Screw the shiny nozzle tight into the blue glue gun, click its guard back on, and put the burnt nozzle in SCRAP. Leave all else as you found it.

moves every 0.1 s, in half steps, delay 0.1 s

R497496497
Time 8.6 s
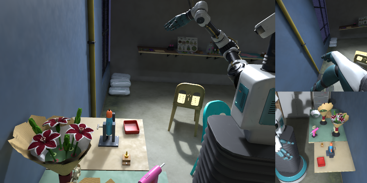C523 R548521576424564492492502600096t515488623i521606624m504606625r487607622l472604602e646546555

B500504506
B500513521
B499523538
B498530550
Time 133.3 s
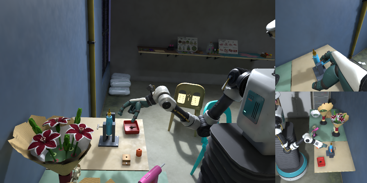C523 R494633467453570447425499566076t515503625i523597626m506592625r490540566l479539559e603644477

R540550475503482499500t500502499i500492499m500495500r500500501l500500501
R541550473503482497500t500499499m500496500r500500501
R540548475503482497500t500502500i501494499
R540548475501482498500t500504500i500497500m500495500
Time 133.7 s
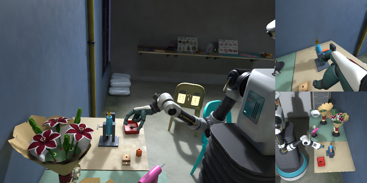C523 R502643462460572443417499556064t515507624i524588625m506585625r490540566l479539560e614646477

R540548475501482498500t500504500i500496500
R540550475503482499500t500503500i500495500m500495500
R537548476503482497500t500504500
R533542477503484497500t500504500i500495500m500497500
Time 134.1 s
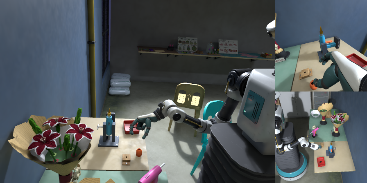C523 R510653457468573440411499546054t515511625i524582625m506580625r490540566l479539560e623646477

R526532482503488499500t500504500
R520524487501490498500t500508499i500495500m500495499r500500499l500500499
R510512491t500501500i500499500m500499500r500500499
R504502495500498500500m500501500r500501500
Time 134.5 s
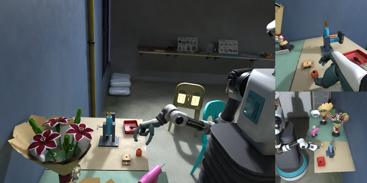C523 R514659455473574438408500539044t515518624i524577626m506576625r490540566l478539559e627646477

R501498498r500500501l501500500
Rm500501500
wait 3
R497498497
hold
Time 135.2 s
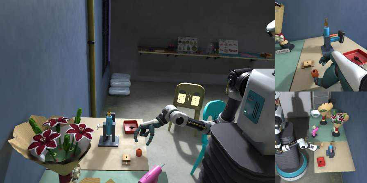C523 R514659455473574438408500539048t515515625i524578626m506578625r490540566l479539559e627646477

hold
hold
R498506495t500501500
R496514490
R494524483t500505500i500497500m500498500r500500499
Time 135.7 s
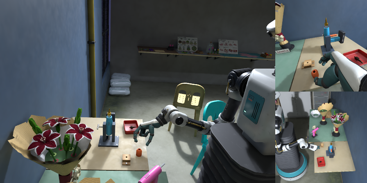C523 R513660454473574438408500539048t515515625i524578626m506578625r490540566l479539559e627647475

R492530477i500495500m500495500
R492534477t500501500i500499500m500499500
R491532479t500505499i500497499m500497499
R493524484t500502500i500497500m500497500
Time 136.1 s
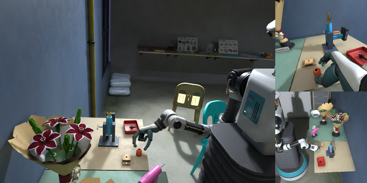C523 R512666451473574438408500539041t515519625i524575626m506576625r490540566l479539559e626648468

R496516488t500504500i500497500m500498500
R498508493t500507499i500496500m500496500r500501498l500500498
Rt500499500i500499500m500499500r500500501l500500501
Ri500501500r500500501l500500501
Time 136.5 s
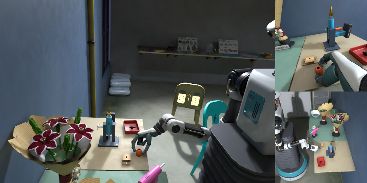C523 R511669449473574438408500539031t515525624i524571625m506572625r490541565l479539558e626648465

Rt500502500i500496500m500496500
Rt500504500
Rm500496500
Rt500503500i500495500m500496500
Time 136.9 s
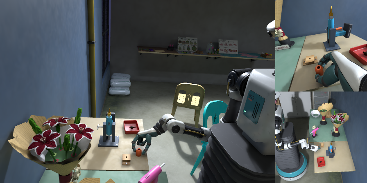C523 R511669449473574438408500539027t515526624i524568625m506568625r490540566l479539560e626648465

Rt500498500i500501500m500496500
Ri500501500m500495500
Rt500503500i500498500m500500499
Rt500510498i500495499m500500499r500500498l500500498
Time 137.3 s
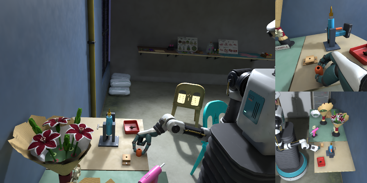C523 R511669449473574438408500539028t515523624i524568625m506564625r490540566l479539560e626648465

Rr500500497
R499498497t500506499m500498500l500500497
Ri499496499m500497499r500500497
Rt501507499i499495499m500496499r500500497l501501498
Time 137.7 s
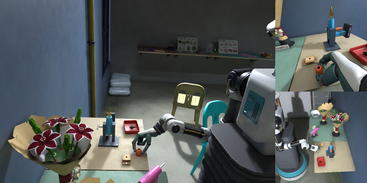C523 R511669449473574438408500539025t515527624i524567625m506566625r490540563l479539557e626648465

Rr500500497l501501498
Rt501508498i499495499r500500497l501501498
Rt501509498r500500497l500500498
Rl500500498
R499486497i499494499m500496499r500501498l500500498
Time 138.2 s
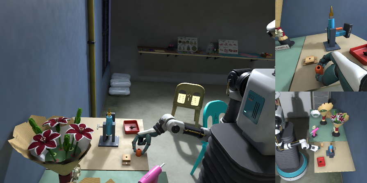C523 R511669449473574438408500539024t515527624i524566625m506566625r490540559l479540553e626648465

R496464500500502500500l500501498
R484434507500508500500t501509498r499501498
R470408516500516500500r499501499
R457390522500520500500i499494498l500501499
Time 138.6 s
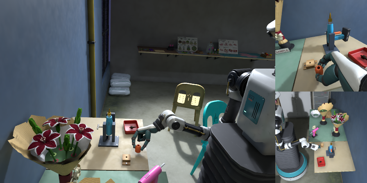C523 R508659450470574440410500544024t515527624i524566626m506565625r490541557l478541552e621648465

R449382525500524500500t502510497r500502499
R444378527500526500500
R441380528500528500500
R439382530500528500500t501511498
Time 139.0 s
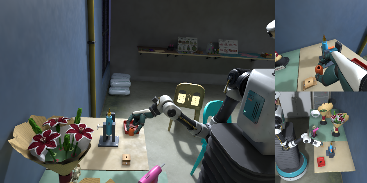C523 R497636456460574445419500559024t516527624i524566625m506565625r490543556l478542551e603646463

R435386532500530500500i499493498m500495498
R430392535500534500500
R424396539502538501500
R422414538502538501500
